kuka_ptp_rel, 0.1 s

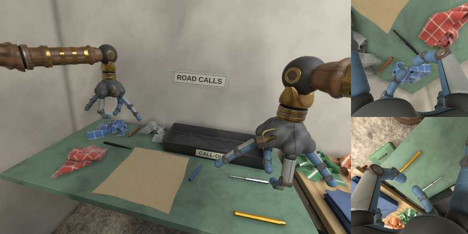R joints 97 57 -123 124 45 -86 35, 413 -369 165, 0 0 -100, 100 7 0, 27, tips 0 -23 163, 146 0 157, 0 23 163, -146 0 157. L joints 59 45 -90 94 45 -93 31, 642 287 164, 0 0 -100, -100 4 0, 27, tips 0 23 163, 146 0 157, 0 -23 163, -146 0 157. Torso joints 591. Base. Camera -42 -196 485, 90 22 -36, 26 -96 6

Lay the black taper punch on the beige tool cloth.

R: PTP_REL {A1 -0.04, A2 -0.06, A3 -0.09, A4 -0.24, A5 -0.09, A6 0.18, A7 -0.07}
R: GRIP(27.2)
L: PTP_REL {A1 -0.02, A2 -0.12, A3 -0.07, A4 -0.15, A5 -0.13, A6 0.15, A7 -0.05}
L: GRIP(26.9)
SET_torso({t1 -9.8})
